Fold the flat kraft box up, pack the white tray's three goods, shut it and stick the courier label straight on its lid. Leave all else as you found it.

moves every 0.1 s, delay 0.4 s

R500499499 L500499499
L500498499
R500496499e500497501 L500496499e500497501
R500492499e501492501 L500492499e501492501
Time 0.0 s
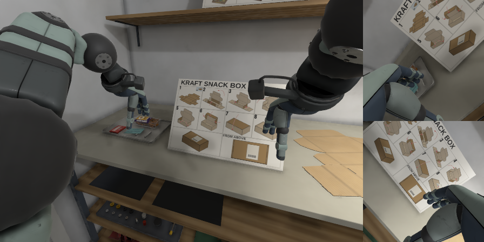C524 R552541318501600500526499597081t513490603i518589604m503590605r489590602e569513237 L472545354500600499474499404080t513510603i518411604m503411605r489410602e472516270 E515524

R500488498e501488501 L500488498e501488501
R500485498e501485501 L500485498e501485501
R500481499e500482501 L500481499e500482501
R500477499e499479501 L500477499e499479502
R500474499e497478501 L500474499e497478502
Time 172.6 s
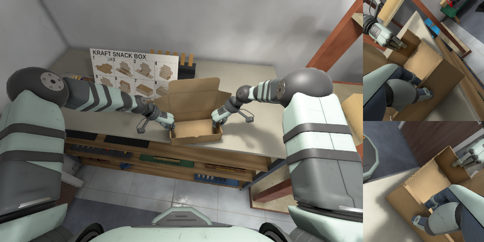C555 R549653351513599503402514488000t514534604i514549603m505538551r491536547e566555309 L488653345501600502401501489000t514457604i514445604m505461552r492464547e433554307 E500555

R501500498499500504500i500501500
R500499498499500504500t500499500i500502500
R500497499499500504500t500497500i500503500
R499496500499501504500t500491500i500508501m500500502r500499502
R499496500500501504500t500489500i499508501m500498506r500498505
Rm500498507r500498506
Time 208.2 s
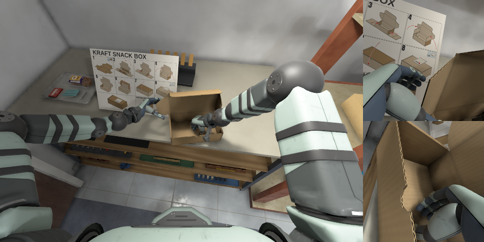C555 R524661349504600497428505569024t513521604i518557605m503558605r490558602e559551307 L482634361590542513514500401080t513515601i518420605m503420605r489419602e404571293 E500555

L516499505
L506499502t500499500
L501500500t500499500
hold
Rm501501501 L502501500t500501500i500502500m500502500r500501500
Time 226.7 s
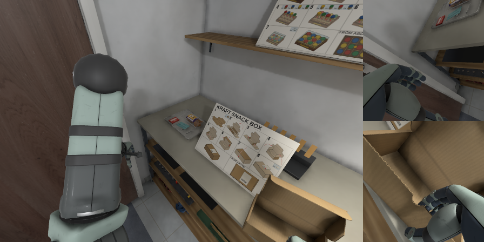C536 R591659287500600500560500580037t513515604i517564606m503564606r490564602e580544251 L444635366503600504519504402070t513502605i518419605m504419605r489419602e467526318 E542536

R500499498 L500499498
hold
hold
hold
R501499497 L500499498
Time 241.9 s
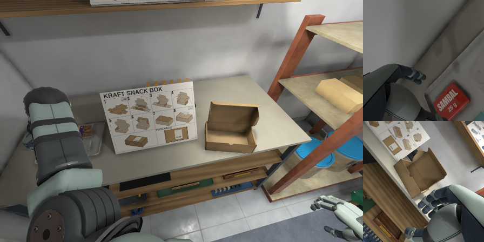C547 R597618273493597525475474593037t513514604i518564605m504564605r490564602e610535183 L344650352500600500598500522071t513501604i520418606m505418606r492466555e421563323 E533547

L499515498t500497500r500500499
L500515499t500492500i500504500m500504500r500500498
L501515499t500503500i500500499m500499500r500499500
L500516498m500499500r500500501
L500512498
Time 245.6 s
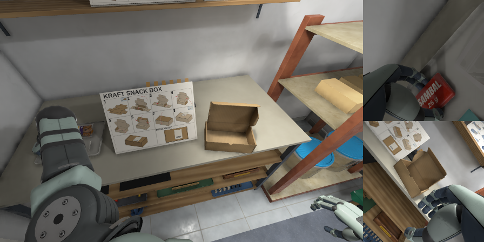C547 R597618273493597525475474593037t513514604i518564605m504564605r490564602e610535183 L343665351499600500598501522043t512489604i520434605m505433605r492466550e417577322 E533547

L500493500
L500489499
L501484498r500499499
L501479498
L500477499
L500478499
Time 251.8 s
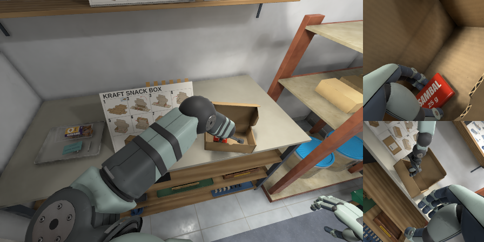C547 R596618272493597525475474593037t513514604i518564605m504564605r490564602e609534183 L554665372500600500476500403042t512488604i520434605m505433605r492464547e512564315 E533547

hold
L498498501
hold
hold
L498499500
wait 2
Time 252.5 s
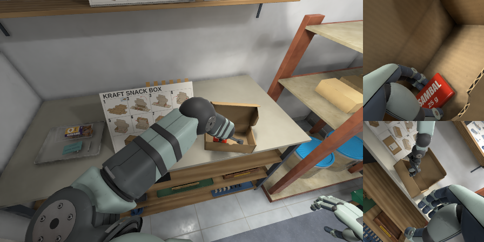C547 R596618272493597525475474593037t513514604i518564605m504564605r490564602e609534183 L553665372500600500476500403042t512488604i520434605m505433605r492464547e512565315 E533547

Lt501488499i499508499m500503500
Lt500499500i500501500m500501500
Lt500501500i500499500m500499500
hold
Lt500499500i500499500m500499500
Lt501500500i500499500m500499500
Lt500503500i500496500m500495500
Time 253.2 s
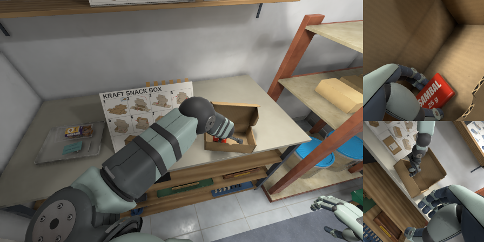C547 R596618272493597525475474593037t513514604i518564605m504564605r490564602e609534183 L553665373500600500476500403045t512490605i520433605m505432605r492464547e511565315 E533547

Lt500508500i500492500m500491500r500501504
Lt500507500m500493500
Lt500504500i500496500m500497500r500500505
Lr500501505
Lt500499500m500501500
Lr500501503
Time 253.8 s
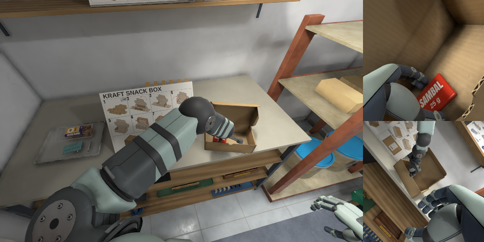C547 R596618272493597525475474593037t513514604i518564605m504564605r490564602e609534183 L553665373500600500476500403057t512496605i520426606m505425605r492465548e511565315 E533547

hold
Lr500500501
hold
L498494498
L498481497
L498470495
L499464491
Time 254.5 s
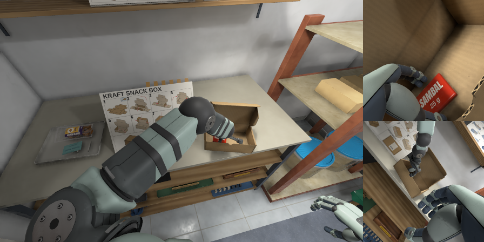C547 R596618272493597525475474593037t513514604i518564605m504564605r490564602e609534183 L553665373500600500476500403061t512497604i520424606m505424605r492466555e511565315 E533547

L499464484
L498465476
L492470469
L481478464
L469487470
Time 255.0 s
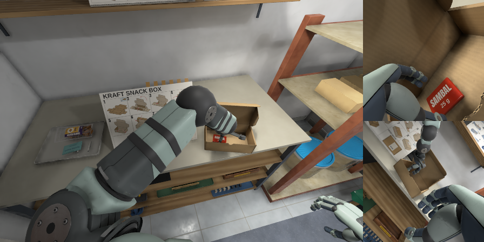C547 R596618272493597525475474593037t513514604i518564605m504564605r490564602e609534183 L553654370500600500476500403060t512497604i520424606m505424605r492466555e510554313 E533547

L455493486
L447496500
L444498505
L443496503498499501500
L443492499495498501500
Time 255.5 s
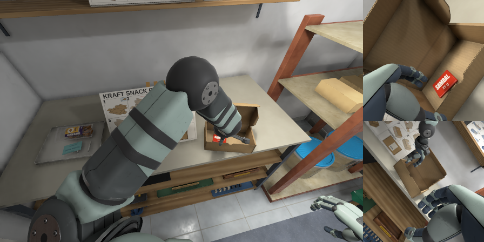C547 R596618273493597525475474593037t513514604i518564605m504564605r490564602e609534183 L546641356500600500476501403060t512497604i520424606m505424605r492466555e506536307 E533547

L443488494493497501500
L443486490491497502500
L442486488489496502500
L441487489489496502500
L440489490490497502500
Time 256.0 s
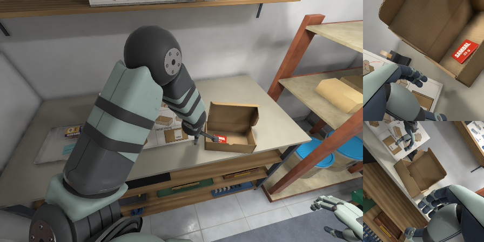C547 R596618272493597525475474593037t513514604i518564605m504564605r490564602e609535183 L518638356500600497477497403060t512497604i520424606m505424605r492466555e489526311 E533547

L440491491492497502500
L439493491493497501500
L439495492493497501500
L439497492494497501500e476496488
L439498493495496501500e498494491
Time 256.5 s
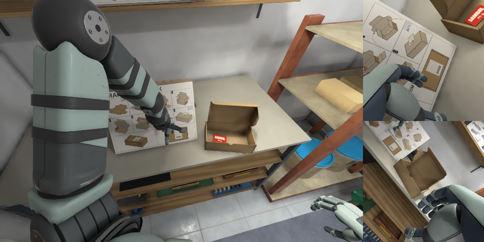C547 R596618273493597525475474593037t513514604i518564605m504564605r490564602e610535183 L490632351497598481483481403060t512497604i520424606m505424605r492466555e463516309 E533547

L439498494497495501500e508496498
L439500495500494501500e509502505
L439503496503493500500e506508513
L438505496505492500500e497513516
L438505497506492500500e487516517
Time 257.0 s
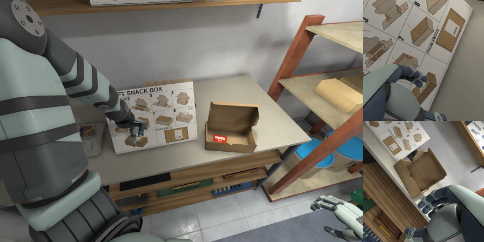C547 R597618273493597525475474593037t513514604i518564605m504564605r490564602e610535183 L455629346497595468490468406060t512497604i520424606m505424605r492466555e447513303 E533547

L438506498507492500500e474517511
L439508500507492501500e468520510
L441510504507492501500e468524510
L444512509507492501500e467526508
L449514514507492501500e471529509
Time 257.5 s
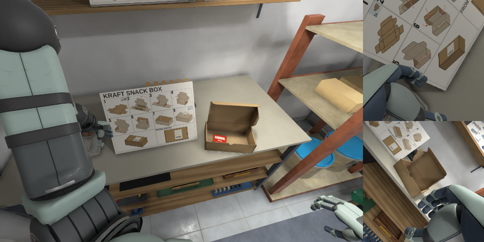C547 R597618273493597525475474593037t513514604i518564605m504564605r490564602e610535183 L423630344501596473502473404060t512497604i520424606m505424605r492466555e446518308 E533547

L452514518508493502500e472530507
L453515520508493502500e471530502
L455516521508493502500
L455516522508493502500
L464513518507495501500
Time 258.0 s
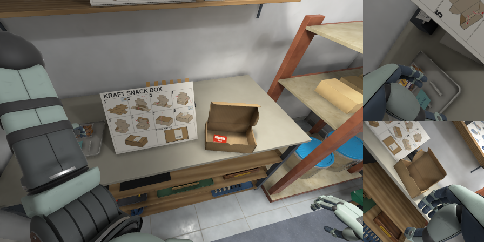C547 R597618273493597525475474593037t513514604i518564605m504564605r490564602e610535183 L395635347502599484515484402060t512497604i520424606m505424605r492466555e429531313 E533547

L481506509504497501500
hold
hold
hold
hold
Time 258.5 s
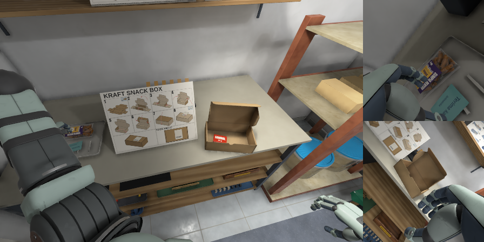C547 R597618273493597525474474593037t513514604i518564605m504564605r490564602e611535183 L369645360501600499528499404060t512497604i520424606m505424605r492466555e414547312 E533547

L500500499
L501500498
hold
hold
hold
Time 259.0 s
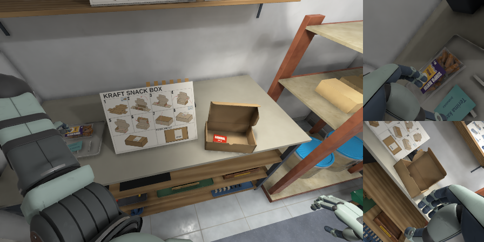C547 R597618273493597525475474593037t513514604i518564605m504564605r490564602e610535183 L368645361500600500529500404060t512497604i520424606m505424605r492466555e413548312 E533547

hold
L500511499500500498500t500502500i500499500m500498500
L499522499501500496500t500504500i500497500m500496500
L499527499502500495500
L499526499502500496500
L500523499501500497500
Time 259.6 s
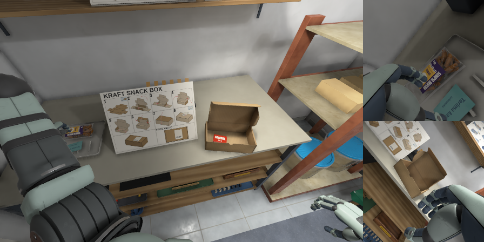C547 R597618273493597525475474593037t513514604i518564605m504564605r490564602e610535183 L368645360500600500529500404060t512497604i520424606m505424605r492466555e414548312 E533547

L500520499501500498500
L501516499
L500513499500500499500
L500507499
hold
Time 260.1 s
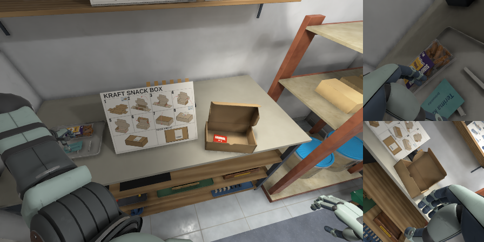C547 R597618273493597525474474593037t513514604i518564605m504564605r490564602e611535183 L368658360507600502529500404068t512501604i520421606m505420605r492466555e407559310 E533547

hold
hold
hold
hold
hold
